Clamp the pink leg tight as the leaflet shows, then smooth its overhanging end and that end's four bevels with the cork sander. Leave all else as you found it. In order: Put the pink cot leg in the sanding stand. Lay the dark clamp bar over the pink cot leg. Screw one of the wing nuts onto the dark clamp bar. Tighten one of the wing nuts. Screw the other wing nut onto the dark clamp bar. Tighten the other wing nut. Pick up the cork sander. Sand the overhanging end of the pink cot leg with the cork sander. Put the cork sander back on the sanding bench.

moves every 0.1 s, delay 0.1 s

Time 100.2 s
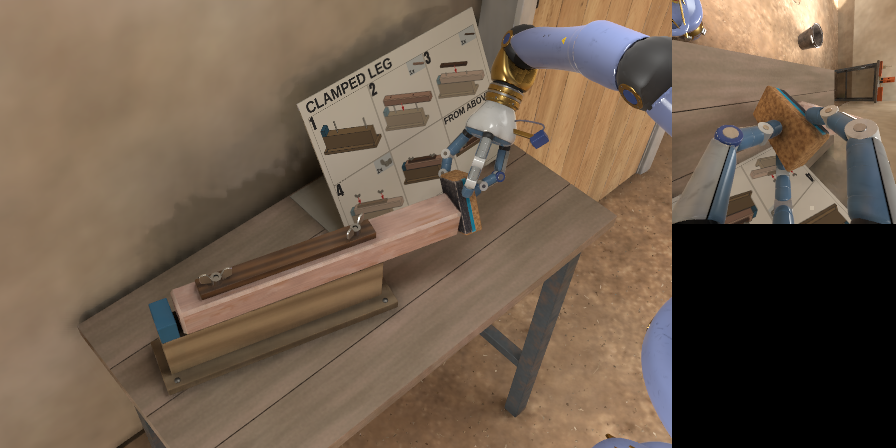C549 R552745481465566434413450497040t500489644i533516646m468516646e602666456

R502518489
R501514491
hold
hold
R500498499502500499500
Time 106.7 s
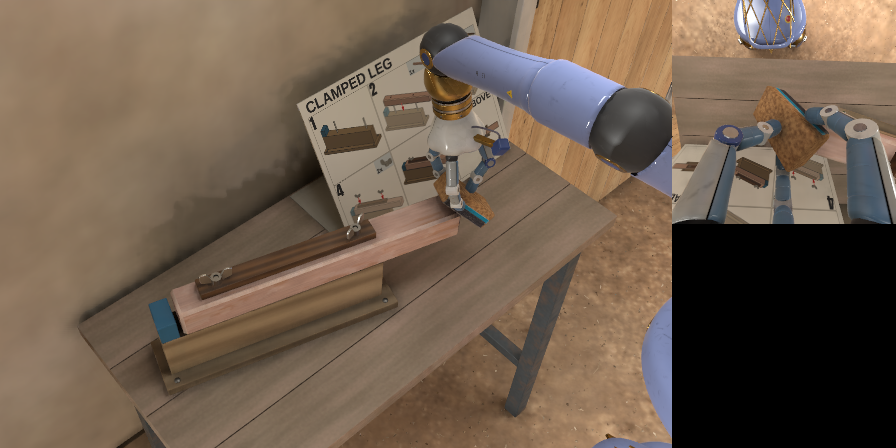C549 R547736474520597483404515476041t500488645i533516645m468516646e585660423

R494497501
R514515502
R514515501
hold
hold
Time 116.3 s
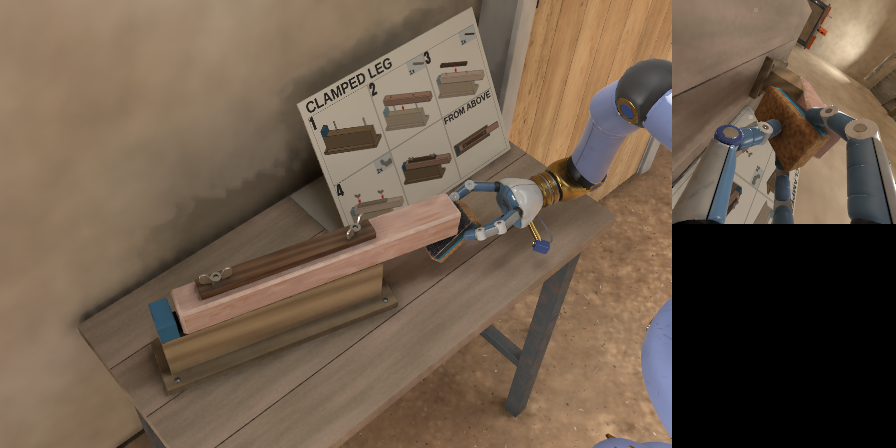C549 R550766475410512457489401495041t500488645i533517645m468516646e609684468

R523471511
R520475509
R502494502
R485513493
R476524488
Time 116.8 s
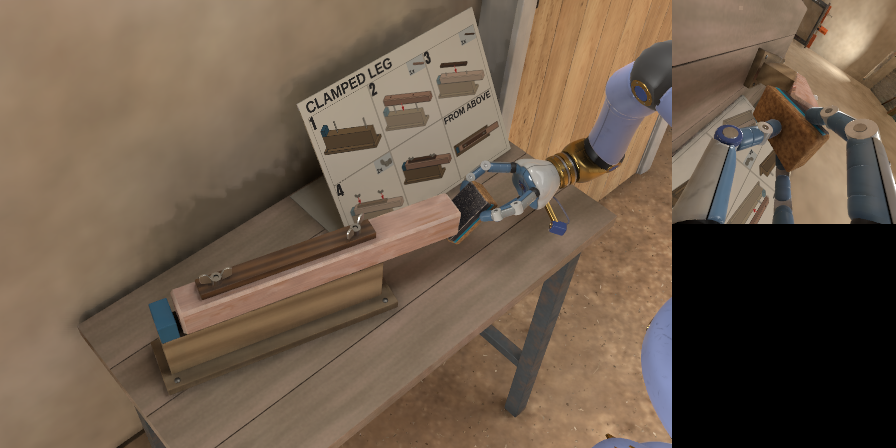C549 R557759479410513458488401494041t500488644i533516645m468516646e611679468

R477522487
R494504494
R513483503
R523473507
R522474506
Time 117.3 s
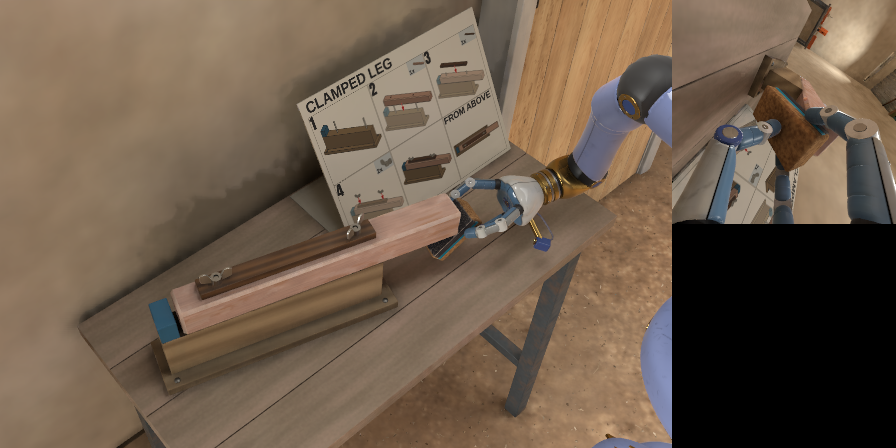C549 R555761477410513458488401495041t500487645i533516645m468516646e611678468

R504494499
R485514492
R475524487
R477522488
R494504496
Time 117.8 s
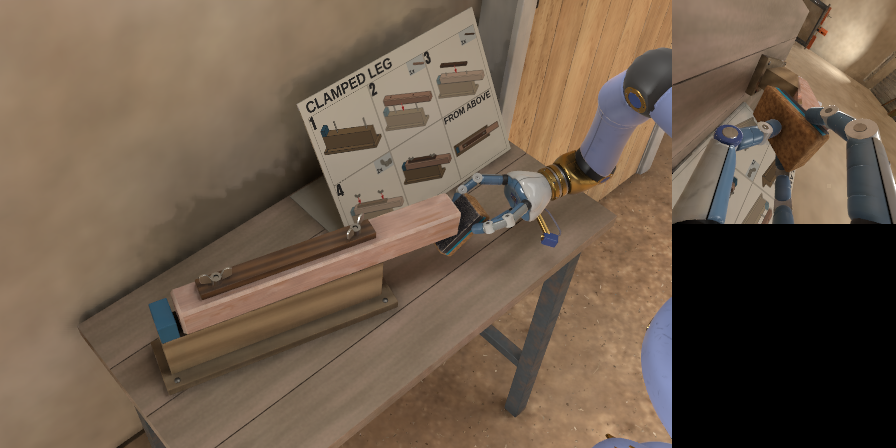C549 R553764475410513458488401495041t500487645i533516645m468516646e609683468

R511483505
R521473510
R520475510
R502493503
R483514495
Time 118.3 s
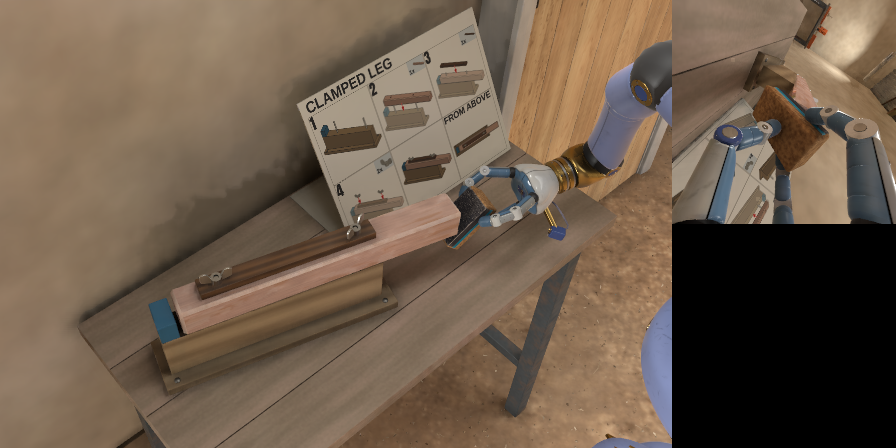C549 R559757478410513458488401494041t500487645i533516645m468516646e613676469

R474525490
R475523490
R493503498
R511483506
R521473511
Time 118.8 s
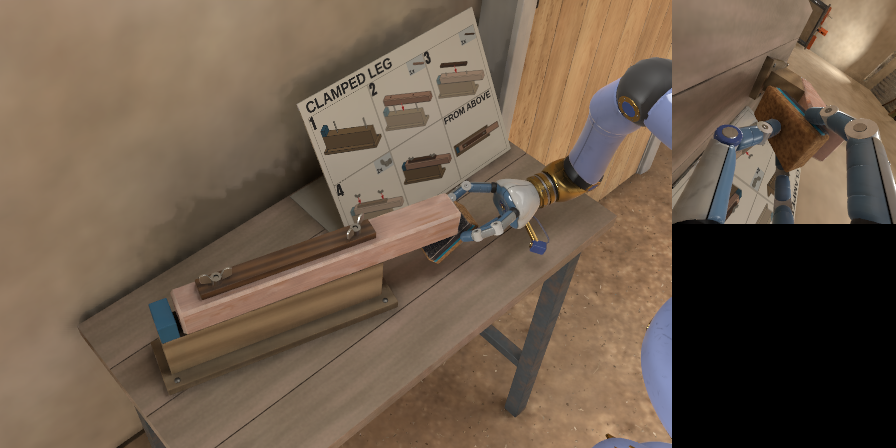C549 R552764476410513458488401495041t500487645i533516645m468516646e611681469

R520474510
R503493501
R485514492
R475525488
R477522487
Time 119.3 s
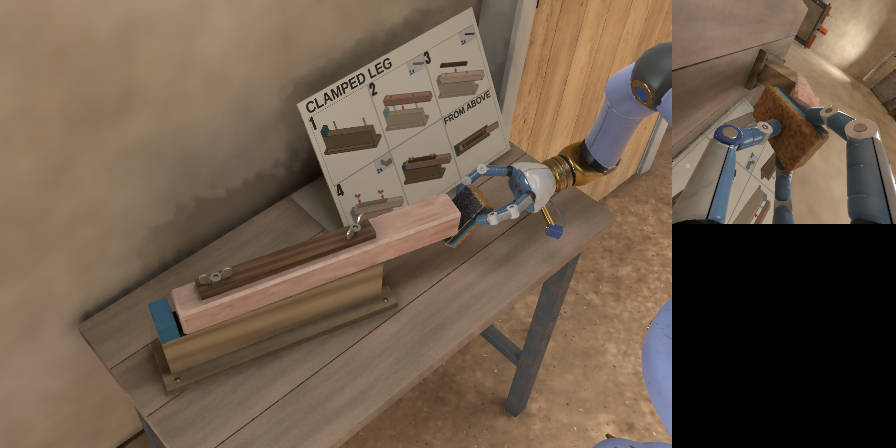C549 R554762478410513458488401495041t500487645i533516645m468516646e611681469

R494503494
R513483502
R523473507
R521474507
R504494499
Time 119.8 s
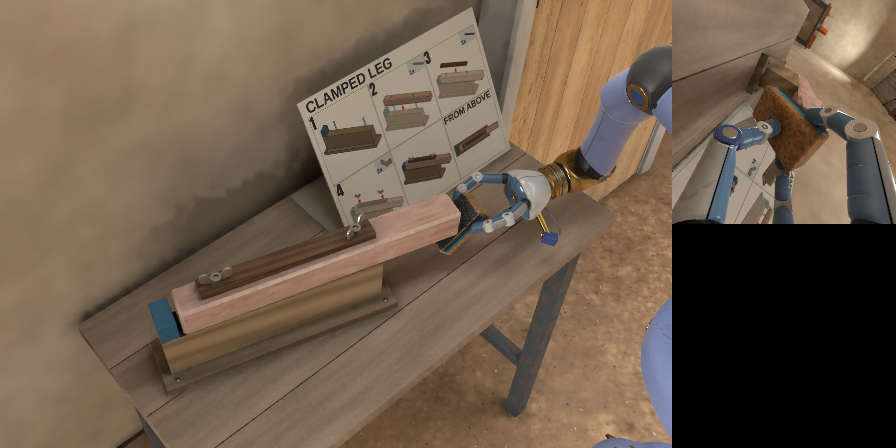C549 R558758478410513458488401494041t500487645i533516645m468516646e614675469

R486514491
R476524487
R477522488
R493503496
R512483505
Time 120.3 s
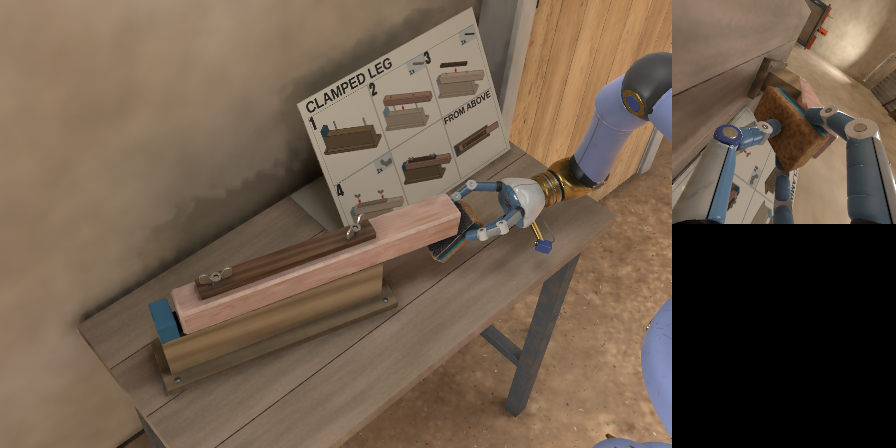C549 R551766474410513458488401495041t500487645i533516645m468516646e611682469

R521473510
R520474510
R502493503
R486512496
R485514495
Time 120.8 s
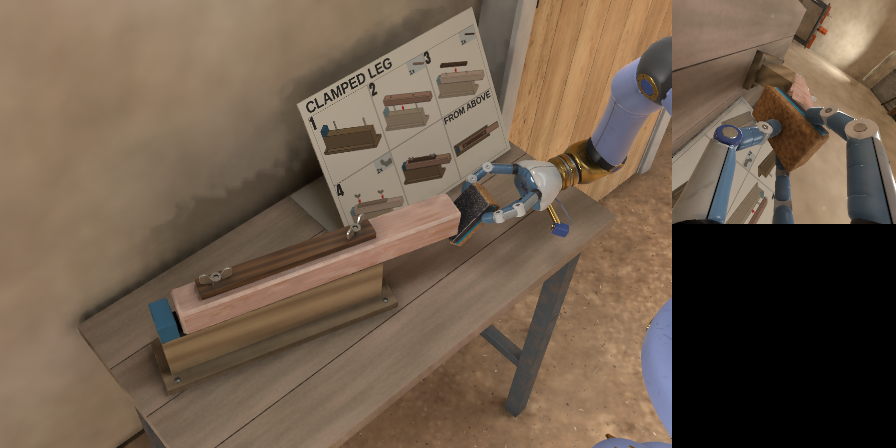C549 R558758478410513458488401494041t500487644i533516645m468516646e613678469

R492505497
hold
hold
R499500500502499500500
R501501503506497500500
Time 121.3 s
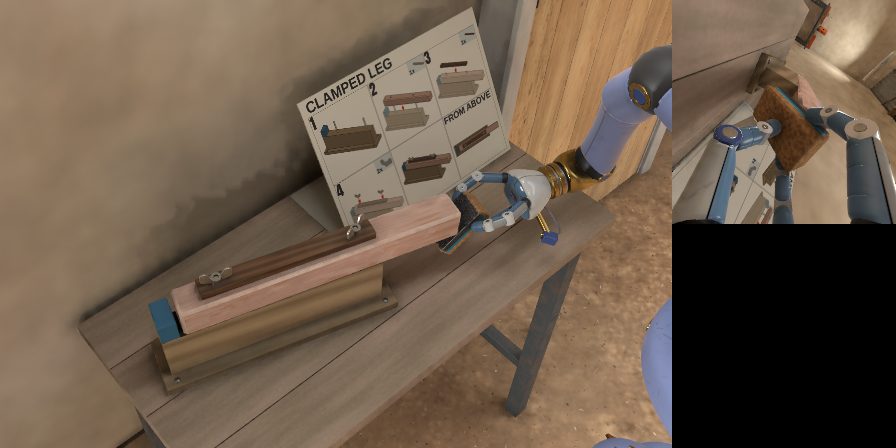C549 R555761477410513458488401494041t500487645i533516645m468516646e612679469

R502500509512494499500
R502498514518491498500
R500493515523489497500
R496490514526488497500
R492485513529486497500
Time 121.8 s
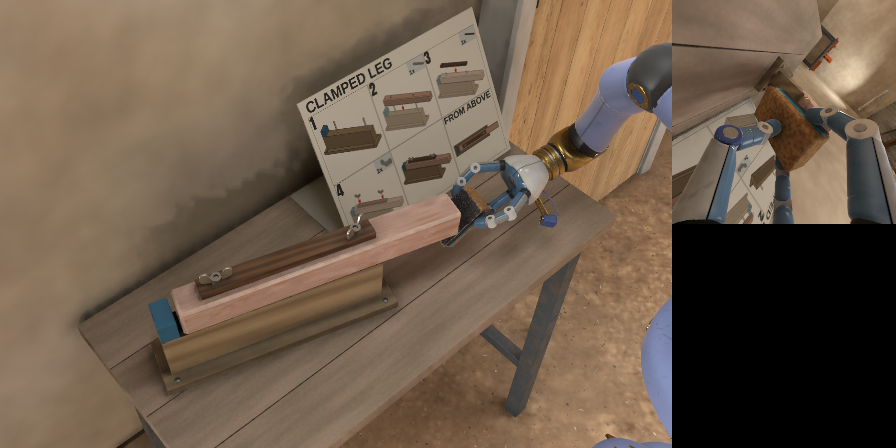C549 R556760483418530451489408462041t500487645i533516645m468516646e610674466

R490482511531484496500
R489480506531484496500
R488480501528485497500
R490485498521489497500
R493491498514493498500
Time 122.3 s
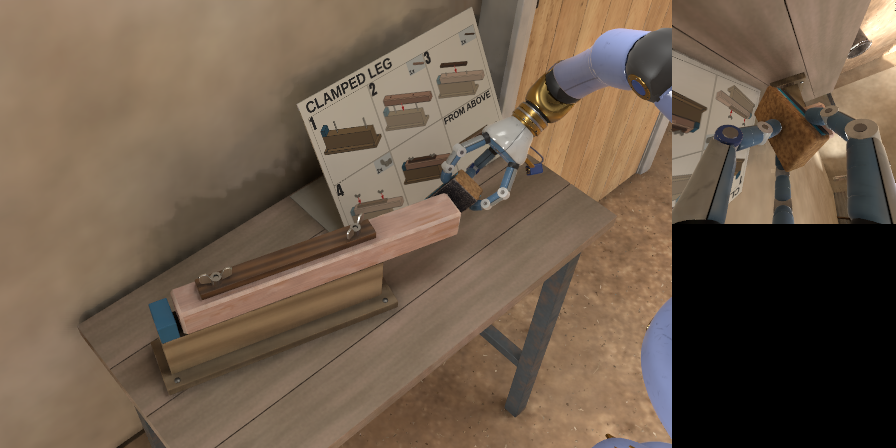C549 R550752487434560455503442419041t500487645i533516645m468516646e604660454

R496495498507497499500
hold
R500500500
hold
R499502500
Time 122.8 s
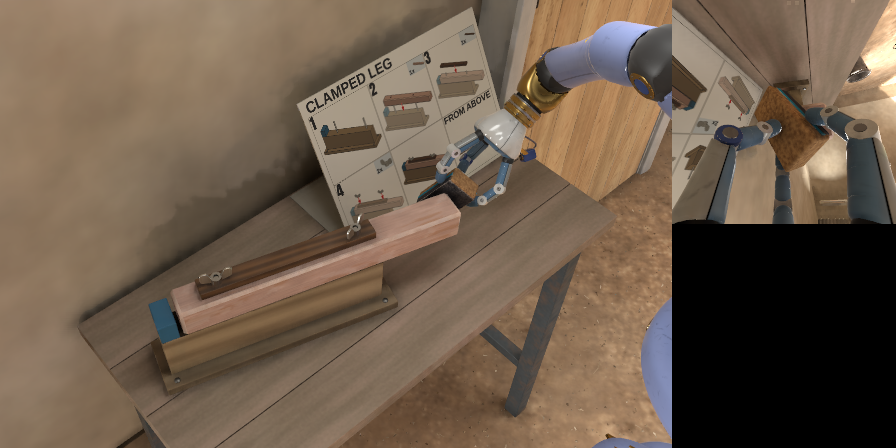C549 R549750486437565458505449414041t500487645i533516645m468516646e603658452

R490512501
R484519502
R495503499
R510480494
R518468490
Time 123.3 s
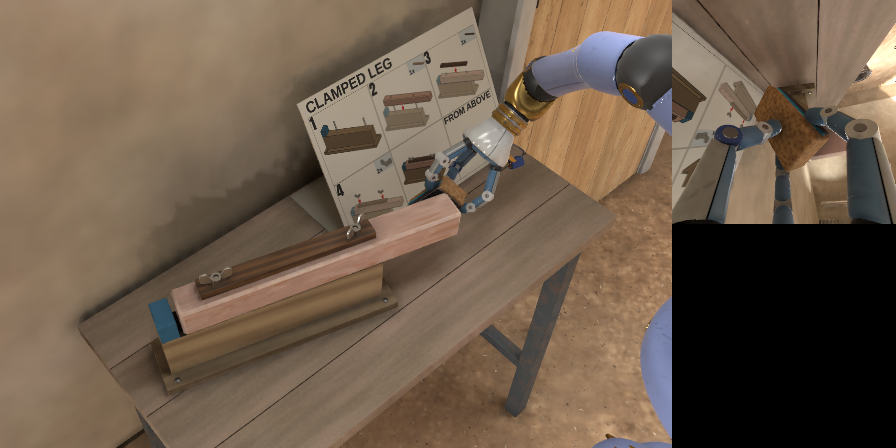C549 R546753486437565458505449414041t500487645i533516645m468516646e602658451

R517471492
R503494497
R488518502
R480531505
R482529504
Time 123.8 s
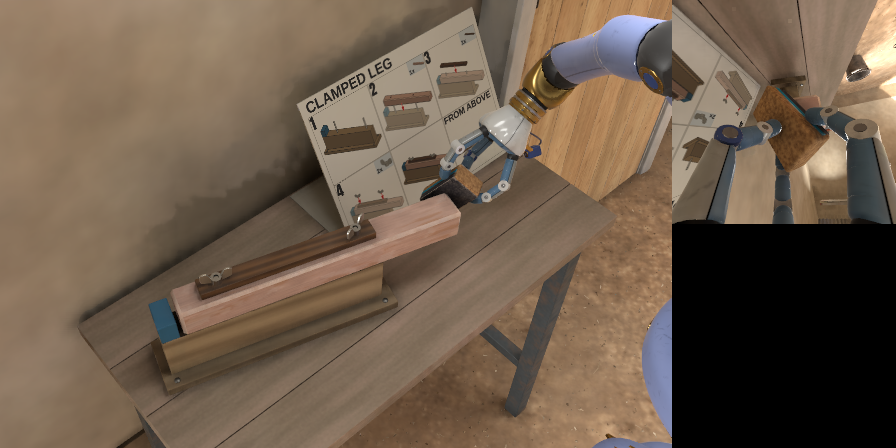C549 R548750486437565458505449414041t500487645i533516645m468516646e602659452

R497507498
R512483492
R520471490
R519473491
R504496496
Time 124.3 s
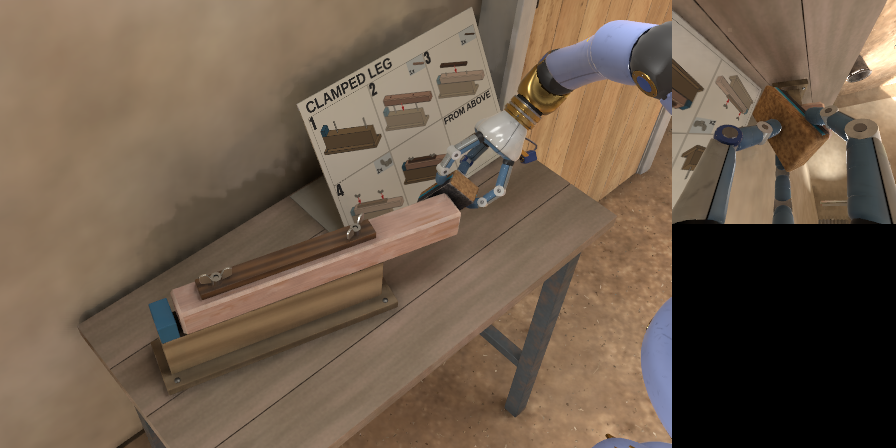C549 R551747484436565459505450414041t500487645i533516645m468516646e605652449

R488519502
R480531505
R482528504500499500500
R496506499
R511481494
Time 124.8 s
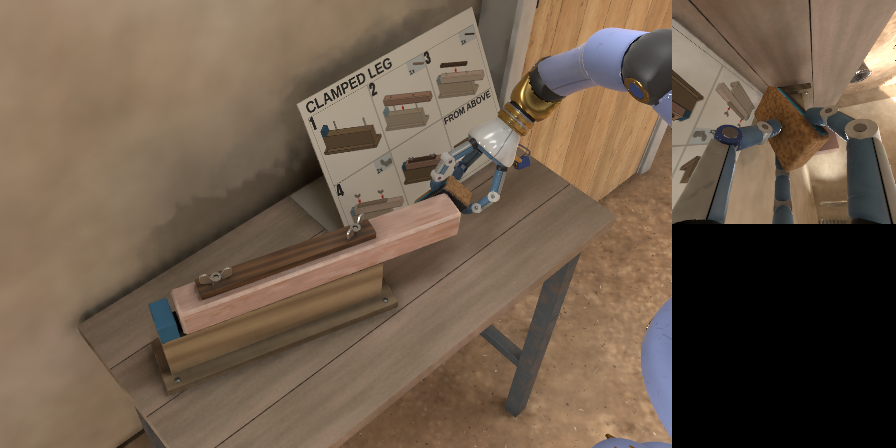C549 R546756486437565457506449414041t500487645i533516645m468516646e602661453

R518469491
R516471491
R500493497
R485516503
R477529506
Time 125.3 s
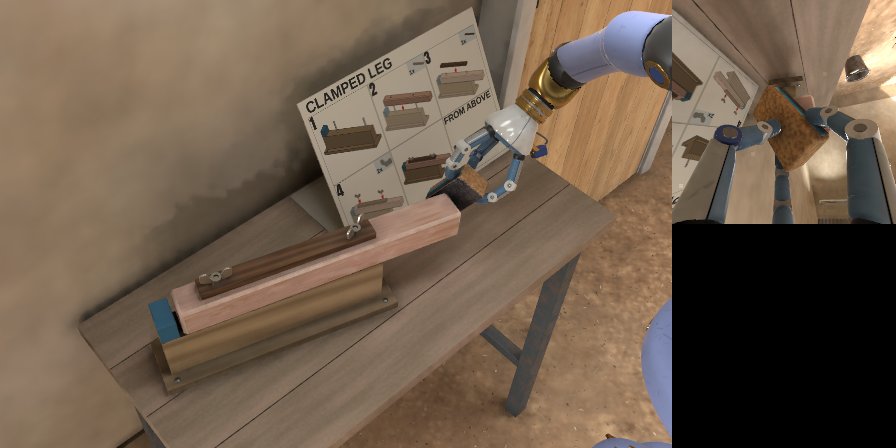C549 R551747484437565459505450414041t500487645i533516645m468515646e604655451

R479527505
R494505499
R509481493
R517469491
R516471491
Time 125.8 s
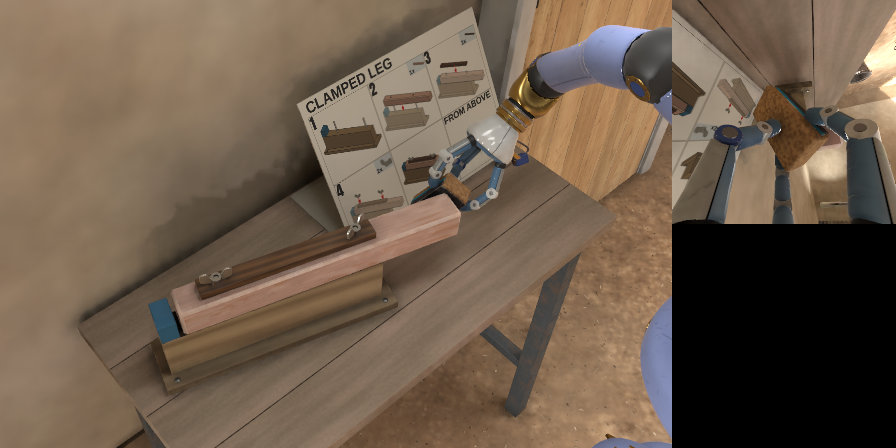C549 R548749485437566458505450413041t500487645i533516645m468515646e604654450

R502494496
R487519502
R480531505m540493481
R482529504
R497507498
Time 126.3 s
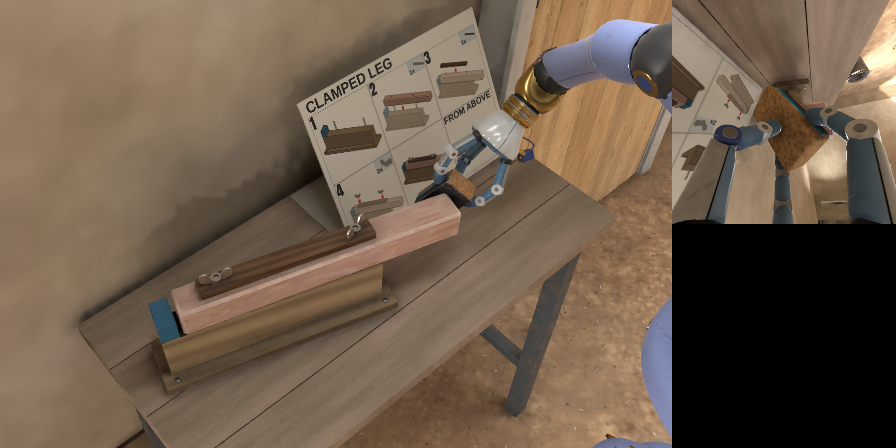C549 R546753486437565458505450414041t500487645i533516645m468516646e602661453

R512484492
R520471489
R519473490
R504495496
R488519502
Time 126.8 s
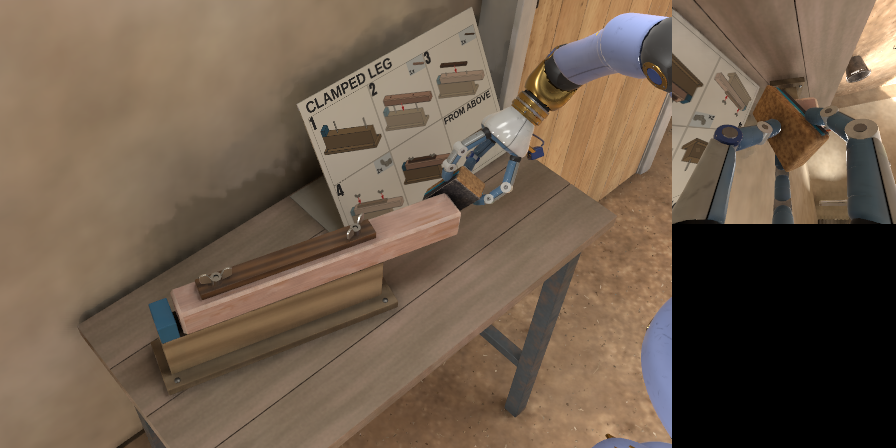C549 R552745484437565459505450413041t500487645i533516645m468515646e605652450

R480531504
R481528504
R496505499
R511482494
R518469491
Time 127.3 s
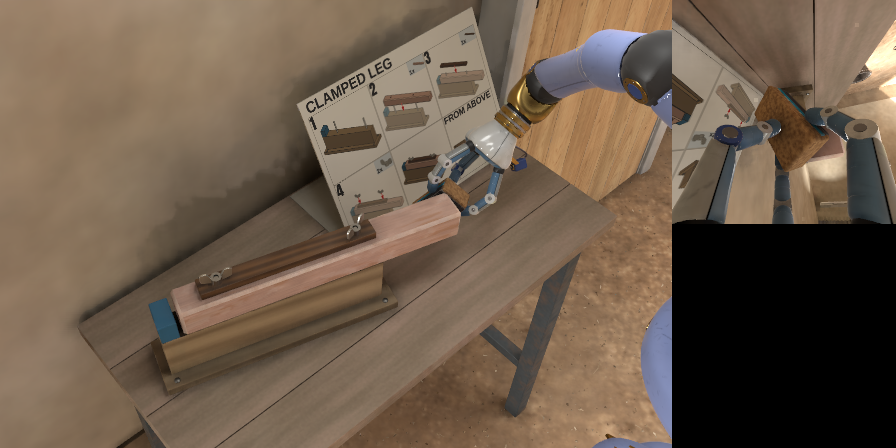C549 R547754485437565458505449414041t500487645i533516645m468515646e603657452

R516471491
R501493496
R487515502
R486516502
R493507499
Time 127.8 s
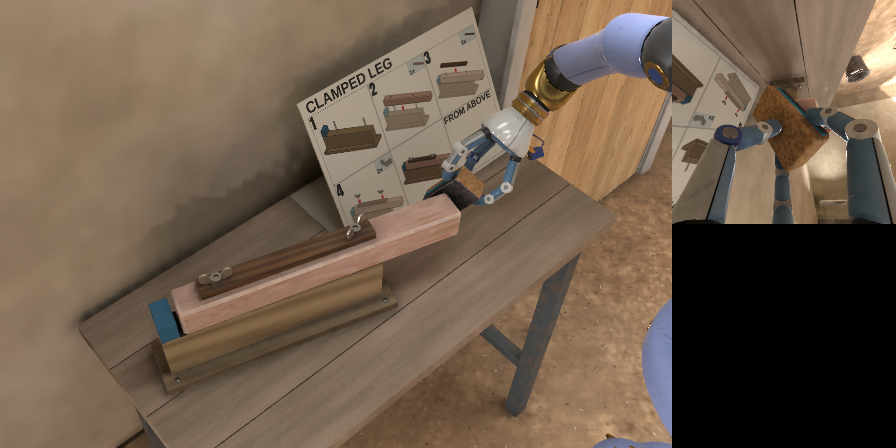C549 R550749485437565458505450414041t500487645i533516645m468516646e604656451

hold
hold
R499501500
R502501503501500500500
R508503510506499500500
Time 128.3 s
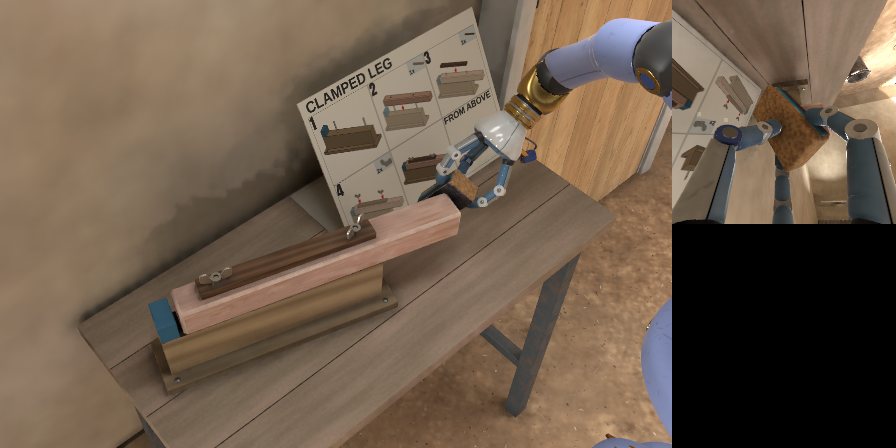C549 R549750485437566458505450414041t500487645i533516645m468516646e604656452

R517506516513498501500
R527511521523497501500
R536515523532497500500
R540516523537496499500
R541517522538494497500
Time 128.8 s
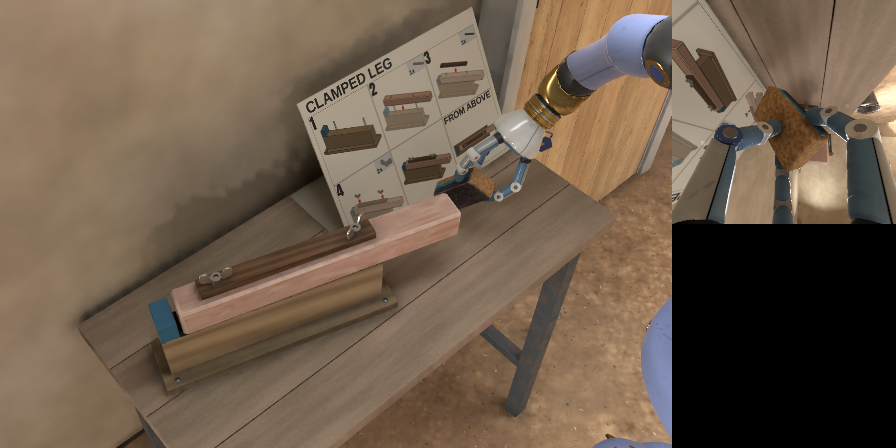C549 R562756496437576484511488401041t500487645i533517645m468516646e608649450

R540518521538494495500e503490493
R540519520538495493500e497498495
R541520520538495491500e489508497
R541521521537495490500e478522499
R540522522536496489500e470537500
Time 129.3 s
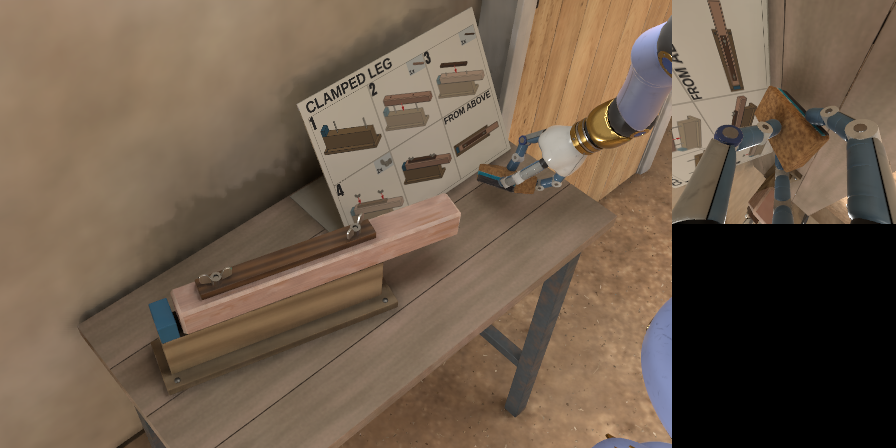C549 R584766509443576531524552418041t500488645i533517645m468516646e605651448

R537522521534497489500
R528520516527498491500
R518518509517499494500
R509514504509500497500
R503510501
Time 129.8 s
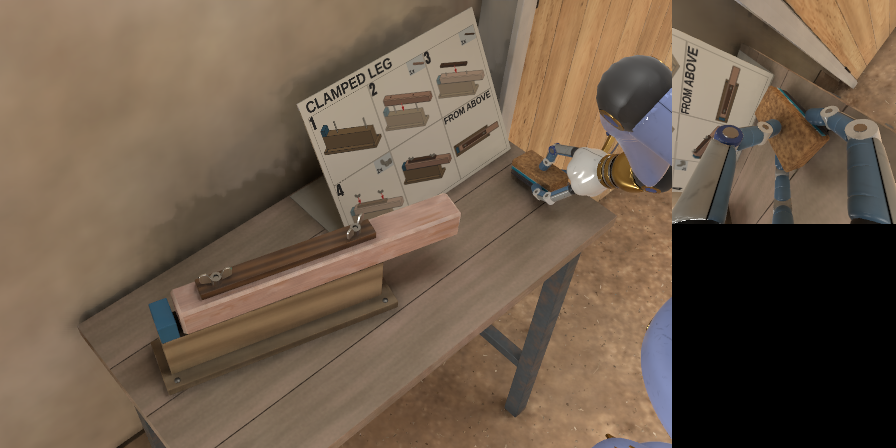C549 R599777518451563561538578450041t500488645i533517645m468516646e594672450

R500505500
hold
hold
Rt499509496i453486473m549486470
R501501501501500500500t499512493i450484468m552484464
R502502502i451485469m550486467
